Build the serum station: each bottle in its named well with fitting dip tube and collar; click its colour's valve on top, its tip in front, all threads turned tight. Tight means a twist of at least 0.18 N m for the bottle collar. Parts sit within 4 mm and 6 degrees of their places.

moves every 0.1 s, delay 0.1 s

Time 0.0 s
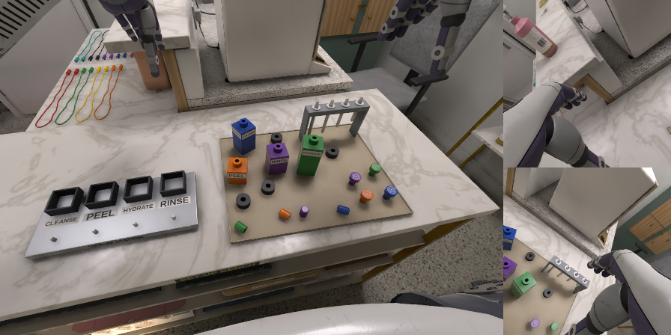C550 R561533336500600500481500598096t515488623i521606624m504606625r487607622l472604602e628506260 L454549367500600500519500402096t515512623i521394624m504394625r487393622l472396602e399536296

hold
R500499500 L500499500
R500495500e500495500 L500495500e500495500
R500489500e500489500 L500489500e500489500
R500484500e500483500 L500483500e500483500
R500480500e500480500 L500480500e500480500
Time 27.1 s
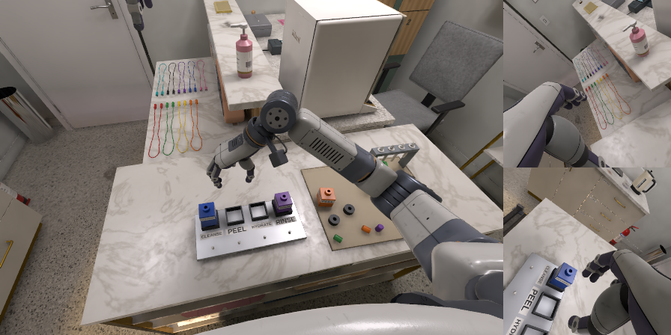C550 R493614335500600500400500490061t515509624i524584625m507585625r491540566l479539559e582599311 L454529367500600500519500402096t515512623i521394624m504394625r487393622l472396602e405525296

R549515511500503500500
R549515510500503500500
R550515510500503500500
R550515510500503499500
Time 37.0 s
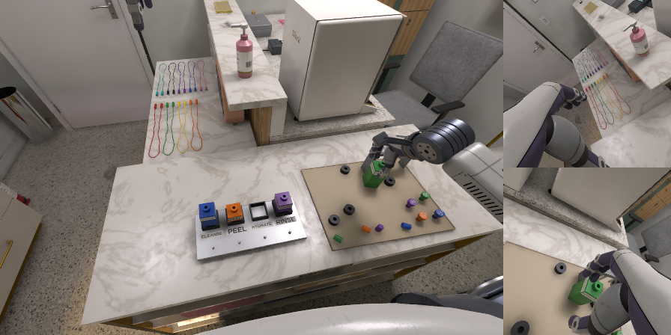C550 R598622355499600500516500599060t515509624i524585625m507584625r490540566l478539559e632586258 L454529367500600500519500402096t515512623i521394624m504394625r487393622l472396602e405525296

R534532507500502499500
R518537504
R506531501500501500500
R500517500
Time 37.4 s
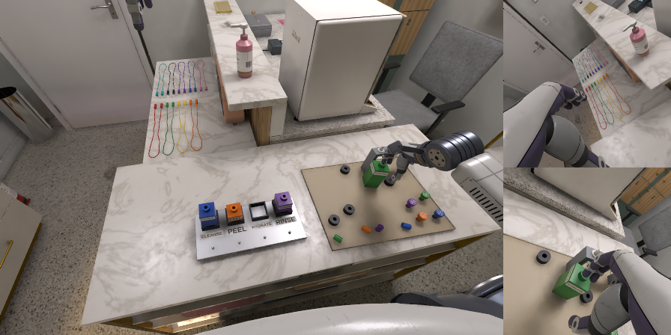C550 R610635357499600500518500598060t515509624i524585625m507584625r490540566l478539559e630589253 L454529367500600500519500402096t515512623i521394624m504394625r487393622l472396602e405525296

hold
hold
hold
R500496502500494500500
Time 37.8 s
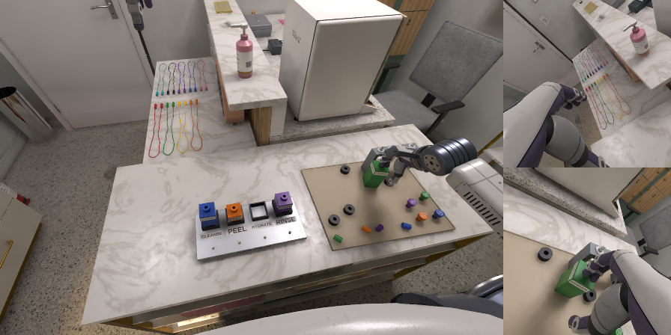C550 R610636357500600500519500598060t515509624i524585625m507584625r490540566l478539559e630590253 L454529367500600500519500402096t515512623i521394624m504394625r487393622l472396602e405525296

R500492504500487500500
R501491505500482500500
R501495505500481500500
R501497506500480500500
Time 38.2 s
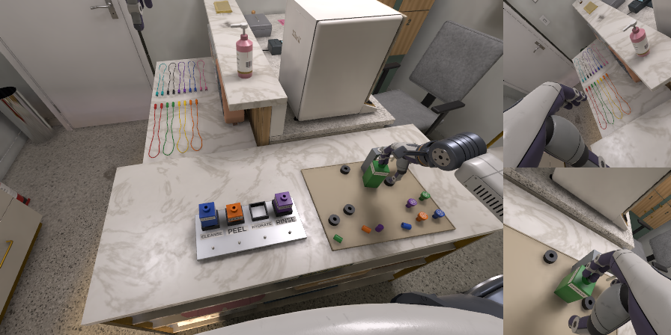C550 R611633359500600500497500600060t515509624i524585625m507584625r490540566l478539559e633584255 L454529367500600500519500402096t515512623i521394624m504394625r487393622l472396602e405525296

R501499506500480500500
R501498506500480500500
R501499505500480500500
R501499506500480500500
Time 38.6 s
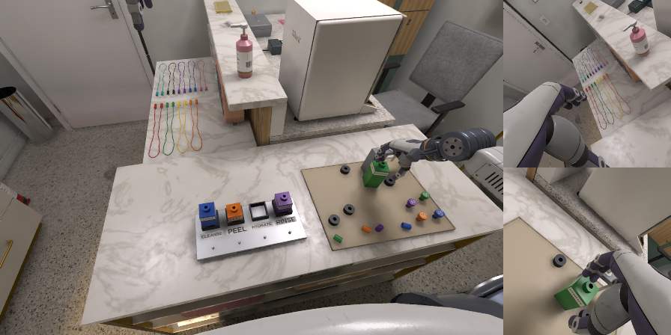C550 R611633361500600500468500595060t515509624i524585625m507584625r490540566l478539559e634580259 L454529367500600500519500402096t515512623i521394624m504394625r487393622l472396602e405525296

R501499505500480500500
R501499506500480500500
R501499505500480500500
R501500506500480500500
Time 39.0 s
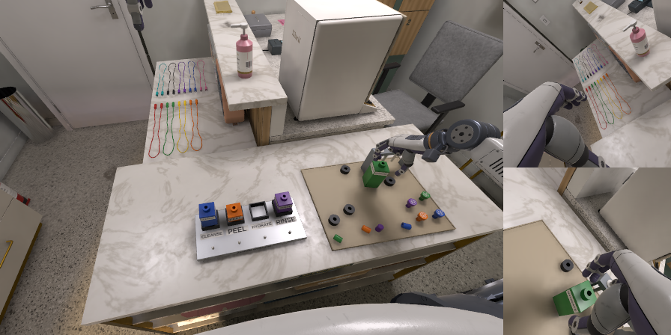C550 R611632364500600500443500582060t515509624i524585625m507584625r490540566l478539559e633580264 L454529367500600500519500402096t515512623i521394624m504394625r487393622l472396602e405525296

R501500505500480500500
R501499505500480500500
R501499505500480500500
R500499506500480500500
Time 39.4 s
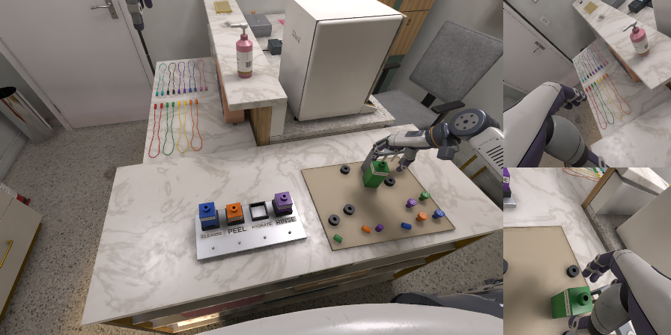C550 R612632365500600500424500565060t515509624i524585625m507584625r490540566l478539559e630582270 L454529367500600500519500402096t515512623i521394624m504394625r487393622l472396602e405525296

R501500506500480500500
R501500506500480500500
R501501505500480500500
R500502505500480499500
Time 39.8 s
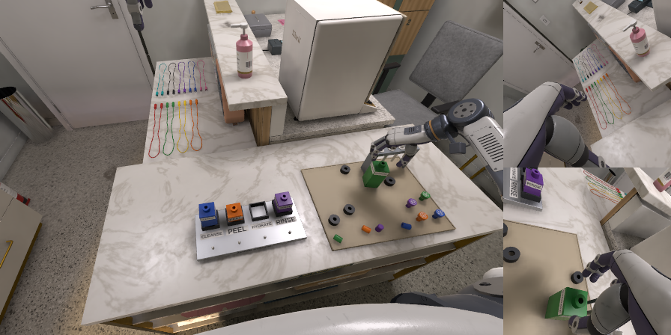C550 R612632368500600500409500541060t515509624i524585625m507584625r490540566l478539559e626584280 L454529367500600500519500402096t515512623i521394624m504394625r487393622l472396602e405525296

R501503505500481499500
R501509504500485500500
R500513503500489500500
R500511502
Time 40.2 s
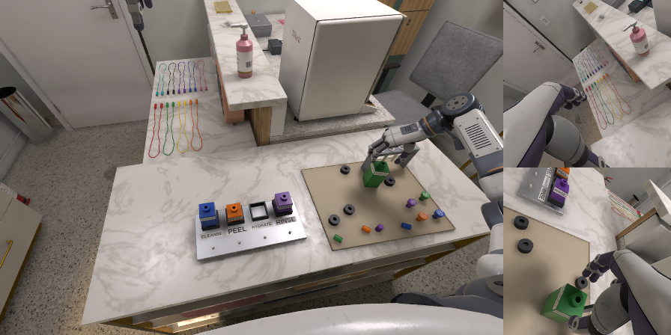C550 R612635370500600500401500516060t515509624i524585625m507584625r490540566l478539559e619585291 L454529367500600500519500402096t515512623i521394624m504394625r487393622l472396602e405525296

R500504501500498500500
hold
hold
R501508500500499499500
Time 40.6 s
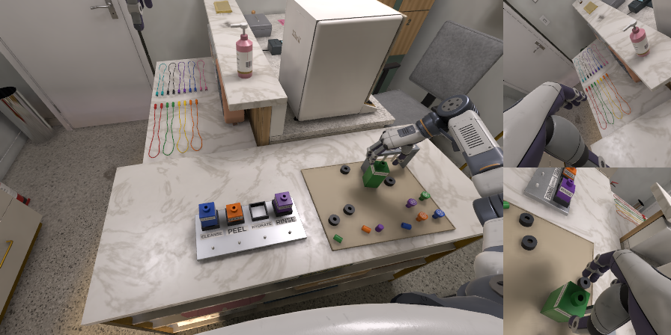C550 R612636370500600500401500514060t515509624i524585625m507584625r490540566l478539559e618585292 L454529367500600500519500402096t515512623i521394624m504394625r487393622l472396602e405525296

R502516500t500505500i500495500m500495500
R501520500
R501517500t500505500i500495500m500495500
R500510499t500504500i500495500m500495500
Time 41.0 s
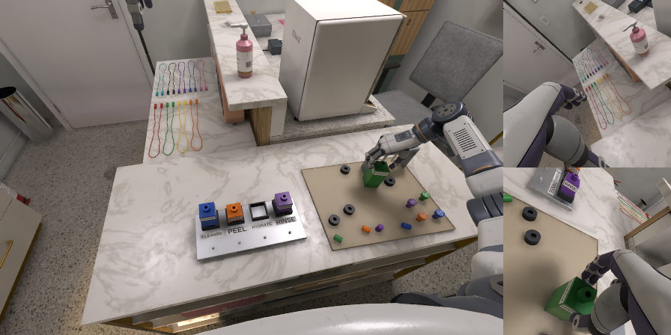C550 R613642370501600500401501514052t515513624i524580625m507580625r490540566l478539559e616587293 L454529367500600500519500402096t515512623i521394624m504394625r487393622l472396602e405525296

Rt500504500i500495500m500495500
R500500500t500504500i500495500m500495500
Rt500504500i500495500m500495500
Rt500501500i500499500m500499500
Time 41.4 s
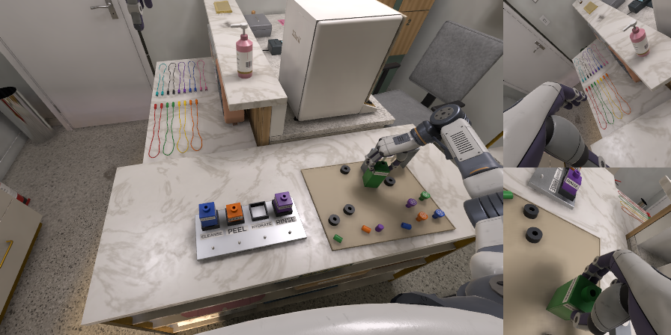C550 R613644370501600500401501514044t515516624i524575625m507575625r490540566l478539559e616587294 L454529367500600500519500402096t515512623i521394624m504394625r487393622l472396602e405525297

Rt501508499i499497500m500497499r500500499
Rt501516497i499494499m499494498r500500497l501500498
Rt501521496i499491498m499491497
R499498500r500500497l501501497
R498485499t501520496i499489498m500489497r500500497
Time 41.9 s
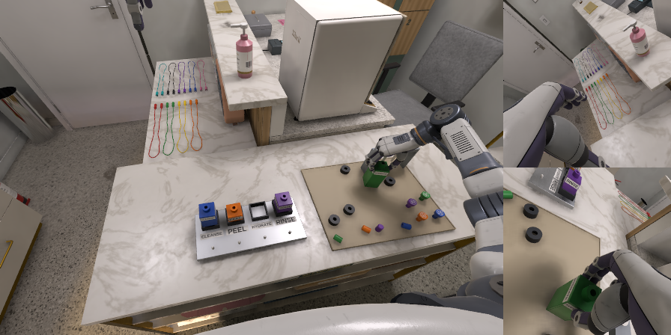C550 R613644370501600500401501514041t515518624i523574625m506574625r490540563l479540558e616587294 L454529367500600500519500402096t515512623i521394624m504394625r487393622l472396602e405525296

R495471498500499500500l500500498
R485462495500498500500r500500497l500500498
R473462492500498500500l500500498
R462471488499497500500e511497486
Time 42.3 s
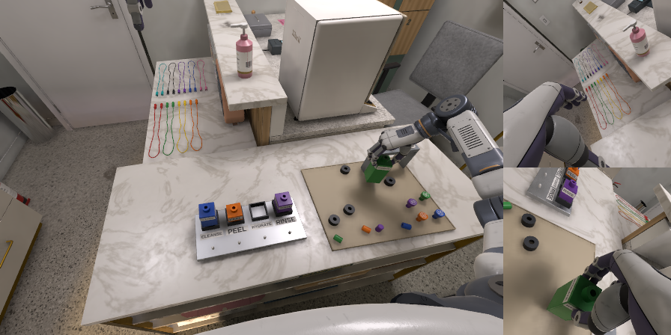C550 R608633369501600500401501512040t515518624i523574625m506573625r490540560l479540555e620585289 L454529367500600500519500402096t515512623i521394624m504394625r487393622l472396602e405525296

R453481486499496501500r500501497l500501498
R450490485500495501500
R449493485500496501500
R449494484500496500500r499501499l500501498
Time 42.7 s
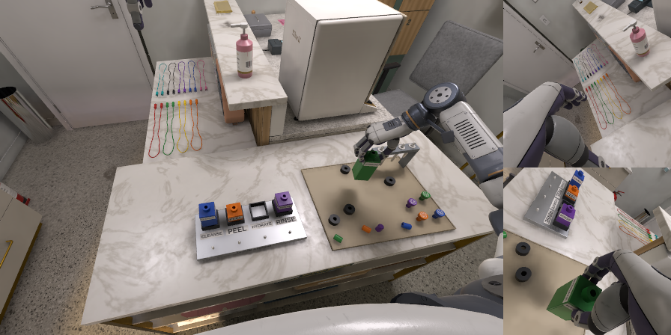C550 R592625364501600500400501507040t515518624i523574625m506573625r490541557l478541552e622585286 L454529367500600500519500402096t515512623i521394624m504394625r487393622l472396602e405525296

R449493484500496500500
R449493484500495501500
R449493485500495501500
R449493485500495501500
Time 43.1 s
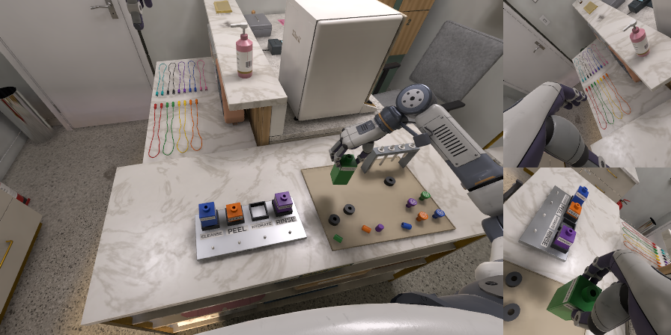C550 R571623357501600500400501501040t515518624i523574625m506573625r490542556l478542551e620589286 L454529367500600500519500402096t515512623i521394624m504394625r487393622l472396602e405525297

R450493485500496500500
R450493484500496500500
R449493484500496500500
R448493484499495500500
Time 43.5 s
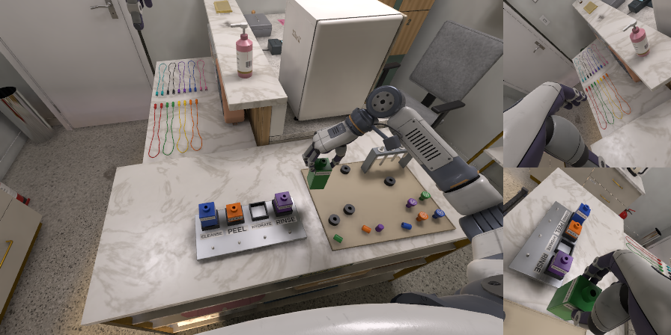C550 R548619350502600501400502494040t515518624i523574625m506573625r490542556l478542551e612594291 L454529367500600500519500402096t515512623i521394624m504394625r487393622l472396602e405525296

R449493485500495500500
R449493485500496501500
R450495484500496501500
R450501484500496500500
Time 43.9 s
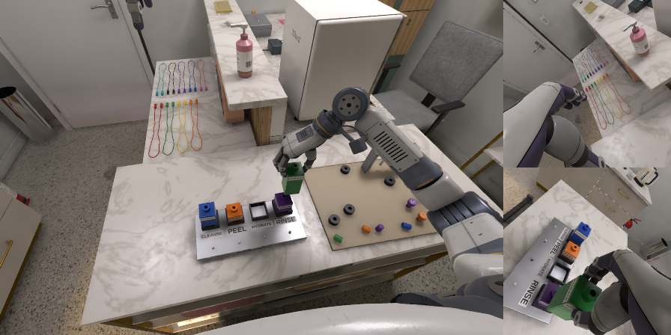C550 R529617345502600501401502488040t515518624i523574625m506573625r490542556l478542551e605598297 L454529367500600500519500402096t515512623i521394624m504394625r487393622l472396602e405524296

R453511485500496500500
R464527489500497500500
R477539493500498501500
R490538496
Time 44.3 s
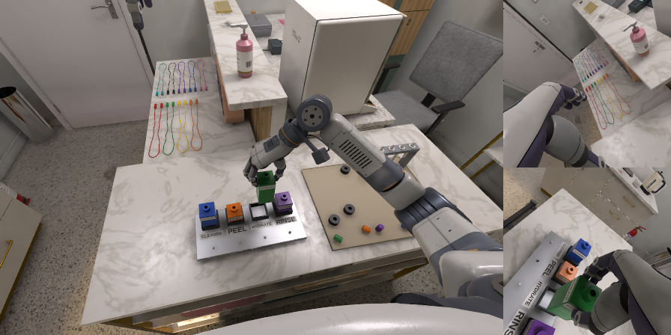C550 R511621339502600500402502483040t515518624i523574625m506573625r490542556l478542551e593603301 L454529367500600500519500402096t515512623i521394624m504394625r487393622l472396602e405525296

R498529498
R500516500
R500506500500500500500
hold
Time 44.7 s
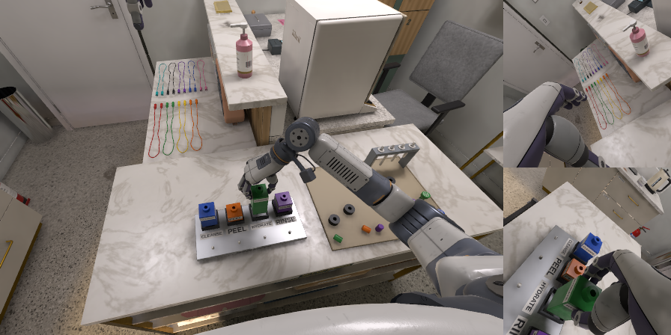C550 R507634339501600500402501482040t515518624i523574625m506573625r490542556l478542551e591607298 L454529367500600500519500402096t515512623i521394624m504394625r487393622l472396602e405525296

hold
R501503499500497500500
R502506497500496500500
R501509498499497500500
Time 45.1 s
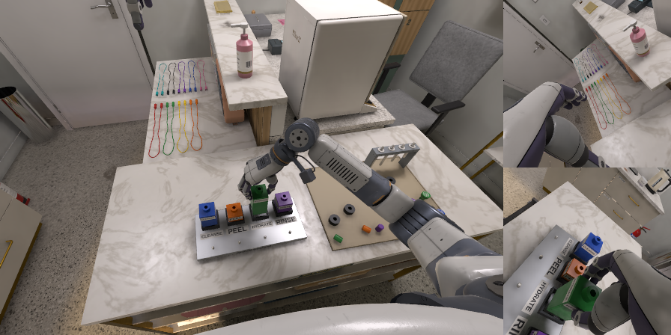C550 R508634338501600500402501480040t515518624i523574625m506573625r490542556l478542551e592607298 L454529367500600500519500402096t515512623i521394624m504394625r487393622l472396602e405525296

R500511499
R500513500
R500514500
R500510500
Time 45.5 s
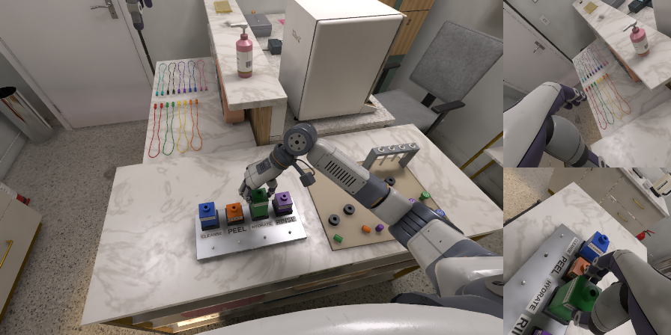C550 R508640338501600499403501478040t515518624i523574625m506573625r490542556l478542551e591609296 L454529367500600500519500402096t515512623i521394624m504394625r487393622l472396602e405525296

hold
hold
Rt501516497i500492498m500493498r500501500
Rt500505500i500497500m500497500
Rt500499500i500501500m500501500r500499500
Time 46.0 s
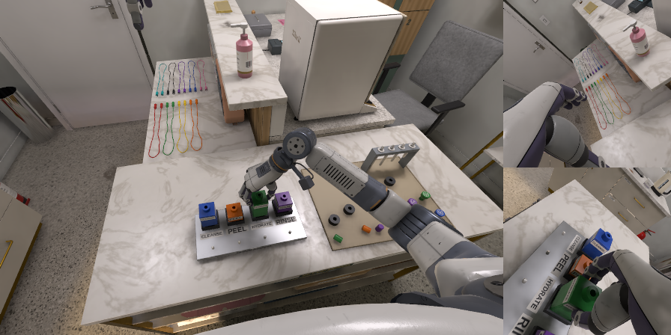C550 R508641338501600500402501478042t514517624i524574625m506574625r490543556l478542551e591609296 L454529367500600500519500402096t515512623i521394624m504394625r487393622l472396602e405525296

R500498500t500497500i500503500m500503500r500499500
R501492500t500496500i500505500m500505500
R500485500t500491500i500510500m500511500r500500503l500498504
R500483500t500493500i500508500m500508500r500499504l500499503
R500486500t501496500r500499508l501498506
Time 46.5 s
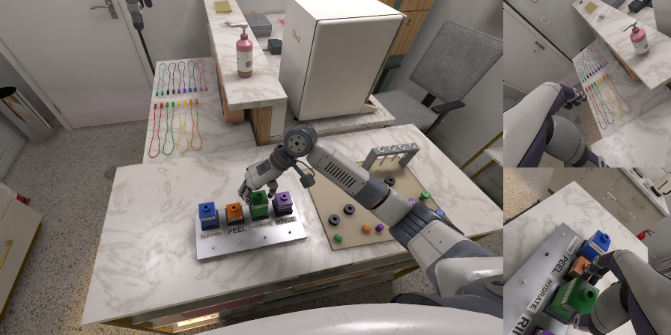C550 R508638338501600499402501478052t514513625i524580626m506580625r490541557l478541551e592608297 L454529367500600500519500402096t515512623i521394624m504394625r487393622l472396602e405525296

R500492500i500501500l501500503
Rl500500503
Rt500501500r500500502l500500502
hold
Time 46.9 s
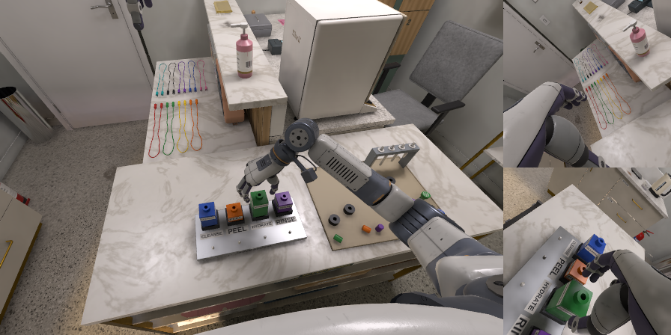C550 R508634338501600500402501478061t515509624i524584625m506585625r490540565l478540558e592607298 L454529367500600500519500402096t515512623i521394624m504394625r487393622l472396602e405525296

Rr500500501
Rt500498500i499503500m499495498l500500501
Rt500491501i497510501m499479489
Rt500484500i494517500m499466472
Rt500482498i494517498m500467458l501499501
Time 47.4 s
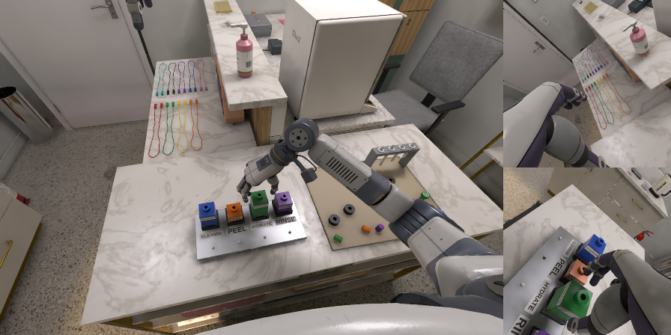C550 R508634338501600500402501478062t515503625i522592626m505570618r490540566l478540559e592607298 L454529367500600500519500402096t515512623i521394624m504394625r487393622l472396602e405525296

Ri494510497m502481466
Ri497504498
Rm500498493
Rt500499500m500500494
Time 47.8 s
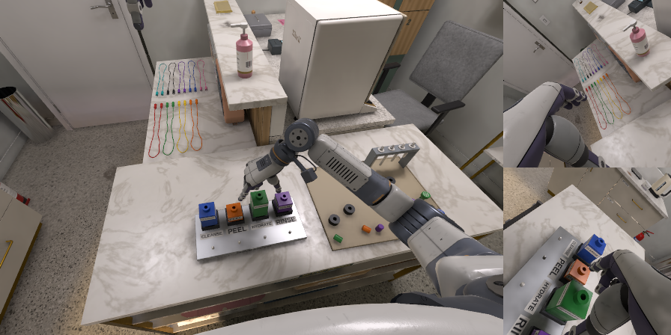C550 R508634338501600500402501478069t515489623i515602625m506544579r490540566l479539560e592607298 L454529367500600500519500402096t515512623i521394624m504394625r487393622l472396602e405525296

Rt500499500
R501498500t500508501i500496500
R505488502500502500500t500516501i500489500
R513477505501504500500t500515501
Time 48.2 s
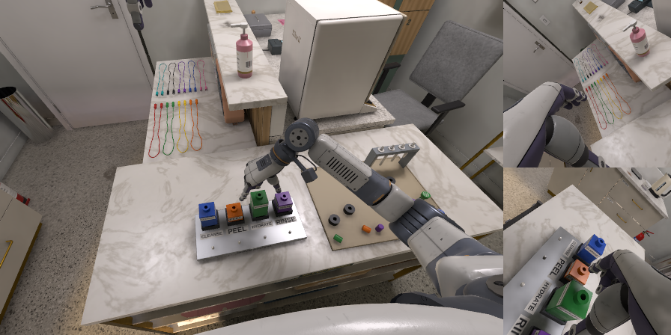C550 R508634338501600499402501478063t515492624i515598626m506544574r490540566l479539560e592607298 L454529367500600500519500402096t515512623i521394624m504394625r487393622l472396602e405525296

R528478511501509500500t500512500i500494499
R543486517500514500500t500513500i500491499
R551493520499517500500t500514500i500488500
R552495520500517500500t500512500i500489500
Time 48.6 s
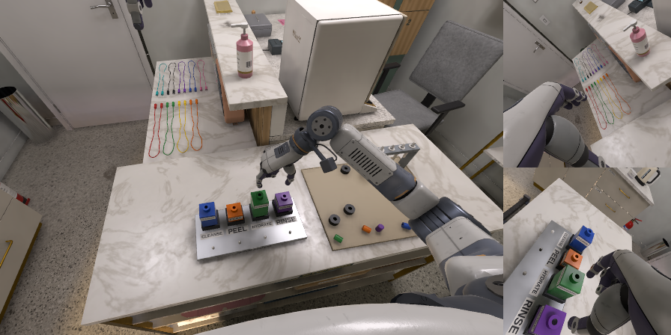C550 R524626344501600500400501496036t515513624i515583625m506544574r490540566l479539560e603601294 L454529367500600500519500402096t515512623i521394624m504394625r487393622l472396602e405525296

R552496520500517500500t500510500i500488500
R552496520500517500500t500508500i500488500
R552496521500517500500t500508500i500488500
R551496520500517499500t500509500i499495500
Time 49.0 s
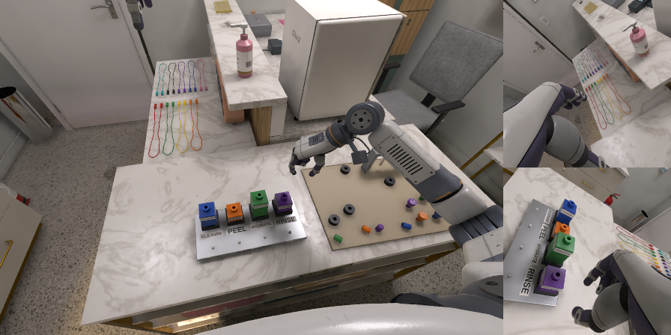C550 R545624352500600500402500520017t515524624i515569626m506544574r490540566l479539560e615595286 L454529367500600500519500402096t515512623i521394624m504394625r487393622l472396602e405525296

R552496520500517499500t500503500i500495500
R552496520501517500500t500504500
R552496521501517500500t500503499i500494499
R551495520500517500500t500502500i500499500
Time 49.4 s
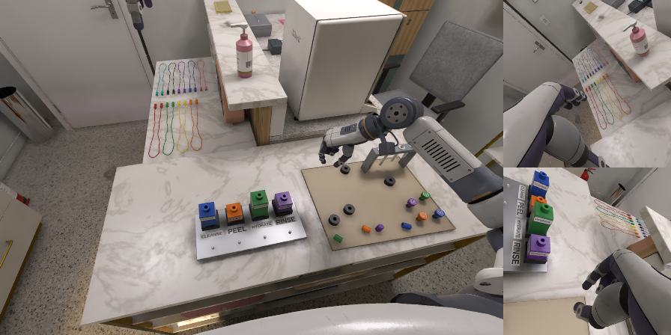C550 R567623360500600500410500543009t515530624i515563625m506544574r490540566l479539560e623589280 L454529367500600500519500402096t515512623i521394624m504394625r487393622l472396602e405525296

R551495520500517500500
R551496520500517499500i500501500
R551496520500517499500
R551496520501517500500
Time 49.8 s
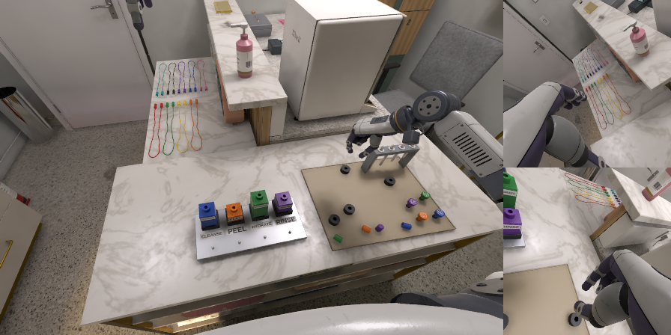C550 R588621368500600499423501564008t515530625i516563625m506544574r490540566l479539560e627584277 L454529367500600500519500402096t515512623i521394624m504394625r487393622l472396602e405525296

R551496520501518500500
R551496520500518500500
R552495521500517499500
R552495520500517499500
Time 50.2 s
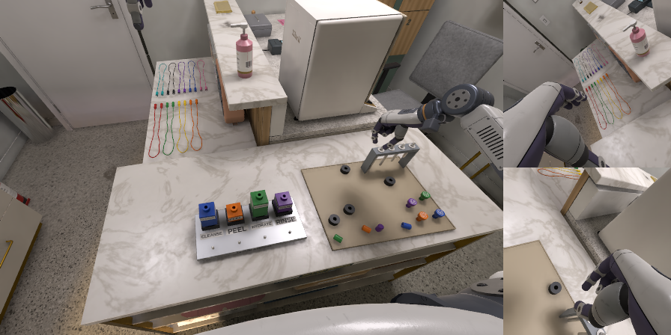C550 R607619375500600499439500579008t515530625i516563625m506544574r490540566l479539560e628581277 L454529367500600500519500402096t515512623i521394624m504394625r487393622l472396602e405525297

R551496520501517499500
R551496520501517499500
R551496520500517500500
R550497520500517500500
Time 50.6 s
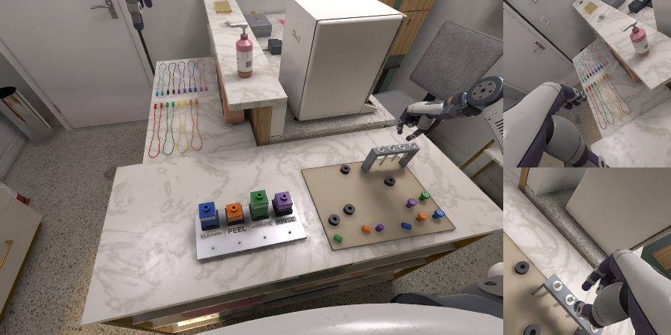C550 R628617383500600500460500592008t515530625i516563625m506544574r490540566l479539560e627580282 L454529367500600500519500402096t515512623i521394624m504394625r487393622l472396602e405525296

R545509518500515499500
R537521515501513499500
R522529510500508499500
R509527505
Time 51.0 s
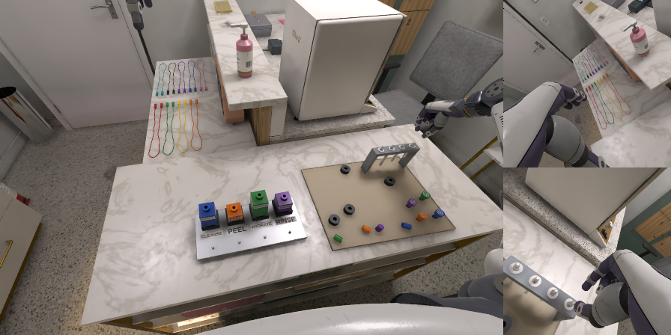C550 R646624390499600500480500598008t515530625i516563625m506544574r490540566l479539560e621578293 L454529367500600500519500402096t515512623i521394624m504394625r487393622l472396602e405525296

R501518501
hold
hold
hold
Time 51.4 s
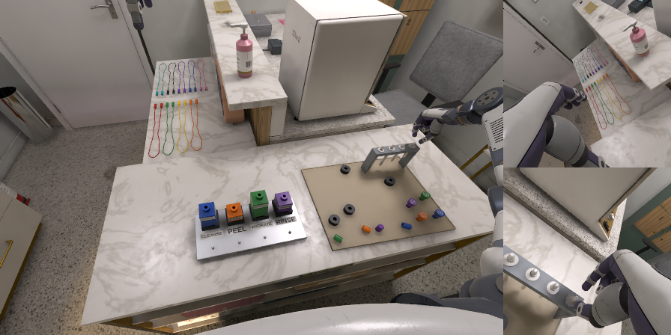C550 R647628390500600500481500598008t515530625i516563625m506544574r490540566l479539560e620580293 L454529367500600500519500402096t515512623i521394624m504394625r487393622l472396602e405525296

R501507500
R501514500t500506500i500496500
R500518501
R500515500501500500500t500506500i500496500
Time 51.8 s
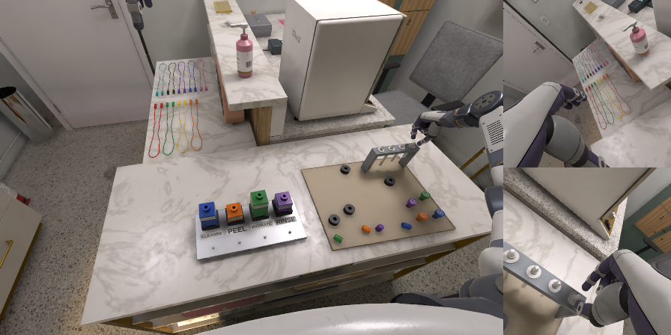C550 R647633390500600500480500598003t515534625i516560625m506544574r490540566l479539560e619581294 L454529367500600500519500402096t515512623i521394624m504394625r487393622l472396602e405525296

R499509500t500505500i501496500
R500503500500501500500t500505500i501496500
Rt500500499i500496500
R500501500500500500500t500503499i500499500
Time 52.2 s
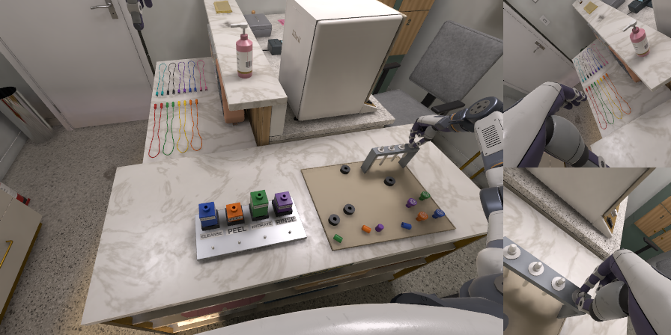C550 R647635390500600500481500598000t515537625i516557626m506544574r490540566l479539560e618582295 L454529367500600500519500402096t515512623i521394624m504394625r487393622l472396602e405525297

Rt501507498i501495498m500500499r500500499l500500499
Rt501510497i501494497m500500497r500500497l500500497
Rl501500497
Ri501494498m500500497r500500497
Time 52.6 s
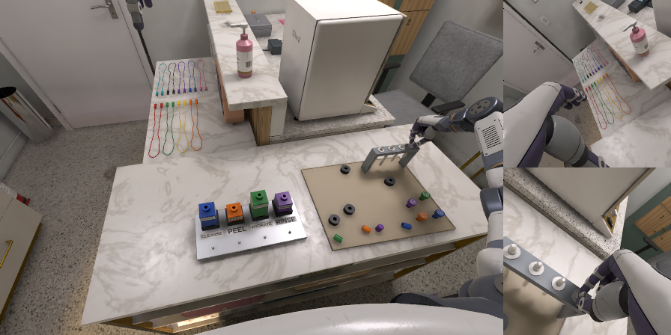C550 R647635390500600501481499598000t515538624i516556625m506544572r490540564l479539558e618582294 L454529367500600500519500402096t515512623i521394624m504394625r487393622l472396602e405525297

Ri501493498m500500497r500500497l501501498
Rt501507498m500500497l500500498
R500498501m500500497r500500497l500500498
R500487501m500500497r500500497l500500498
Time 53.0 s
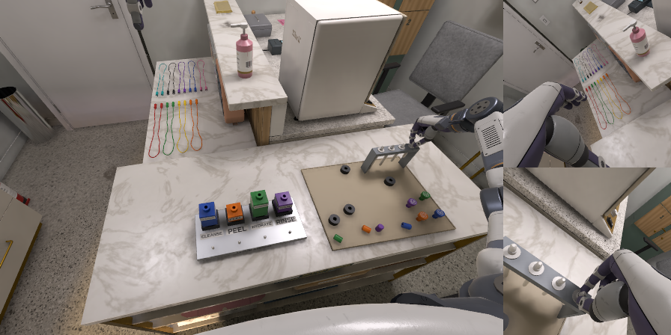C550 R647635390500600501481499598000t515538624i516556625m506544568r490540561l479539555e618582294 L454529367500600500519500402096t515512623i521394624m504394625r487393622l472396602e405525296

R500473500
R500458500t501508498m500500497r500501498l500501499
R498451499
R492451497500496500500
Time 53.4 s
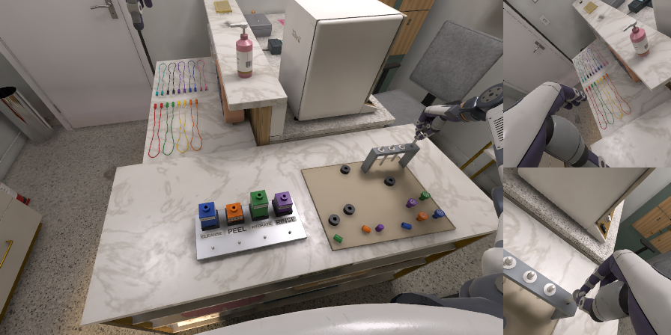C550 R647620390500600501481499598000t515538624i516556625m506544565r490541558l479540553e622578292 L454529367500600500519500402096t515512623i521394624m504394625r487393622l472396602e405525296

R483459494500493500500r500502499l500501499
R469476489500493500500
R457492484500495500500
R449501481500496501500e515503470
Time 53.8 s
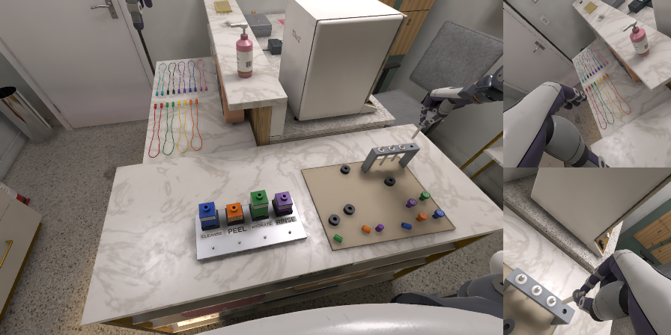C550 R638609387501600501473500596000t515538625i516556625m506544565r490542557l478541552e625576288 L454529367500600500519500402096t515512623i521394624m504394625r487393622l472396602e405525296

R448502481500497501500e513499474
R448502481500497501500
R448503481
R449503482499498501500
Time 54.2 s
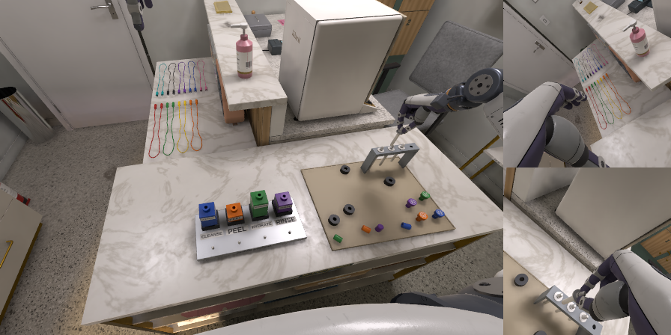C550 R616609380501600501469499595000t515538625i516556625m506544565r490543557l478541552e630576278 L454529367500600500519500402096t515512623i521394624m504394625r487393622l472396602e405525297

R449503482499497501500
R449502482500497501500
R449502482500497500500
R449502481500497500500
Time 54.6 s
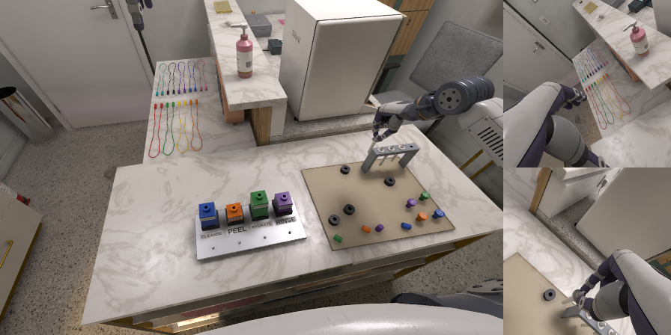C550 R593611371501600501465500594000t515538625i516556625m506544565r490543557l478541552e631577273 L454529367500600500519500402096t515512623i521394624m504394625r487393622l472396602e405525296

R449502482500497501500
R449503482500497501500
R449503482500497500500
R449502482500497500500
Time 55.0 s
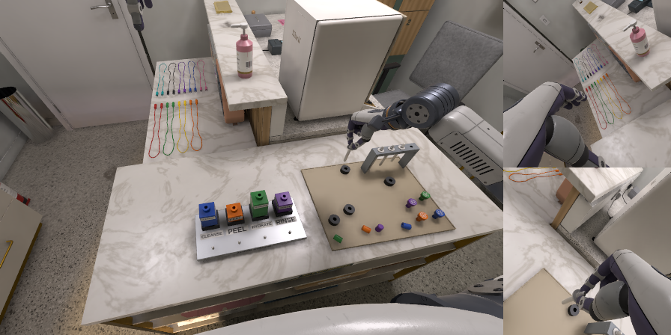C550 R571612364500600501462499592000t515538625i516556625m506544565r490543557l478541552e628582276 L454529367500600500519500402096t515512623i521394624m504394625r487393622l472396602e405525296

R450502482
R449503481499497501500
R449503481
R450502482500497500500
